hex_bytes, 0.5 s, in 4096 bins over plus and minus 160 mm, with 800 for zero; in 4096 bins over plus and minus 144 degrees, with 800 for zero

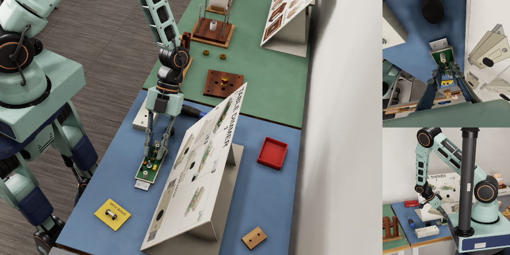R -47 855 642, -16 82 -55, 96 1 -27, 25. Base. Camera 1750, 6 76 65, 100 -7 0

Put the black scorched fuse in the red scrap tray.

8058038038057FF805FE5800800800
